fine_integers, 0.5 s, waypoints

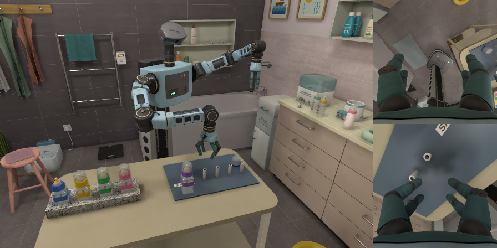R 488 -158 120, -1 -1 -100, -99 -17 1, 47, tips 19 -31 131, 19 32 131, -19 32 131, -19 -31 131. L 428 365 369, 0 0 -100, 52 -86 0, 112, tips 19 66 131, 19 -66 131, -19 -66 131, -19 66 131. Base. Camera 1104 -968 757, -62 66 -42, 73 69 0
48786,-15781,11992,23945,-20128,-87,4680,1864,-3115,13060,1857,3185,13083,-1857,3154,13096,-1857,-3140,13112,42807,36485,36874,-30255,-8407,5,11170,1857,6610,13104,1857,-6606,13105,-1857,-6606,13105,-1857,6614,13102,0,0,0

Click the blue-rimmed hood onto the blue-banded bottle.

56207,212,7151,25814,-17878,22,4696,1836,-3186,13060,1857,3190,13061,-1857,3123,13092,-1857,-3129,13115,42803,36565,36842,-30263,-8407,24,11170,1857,6610,13104,1857,-6606,13105,-1857,-6606,13105,-1857,6614,13101,-1,7,-2
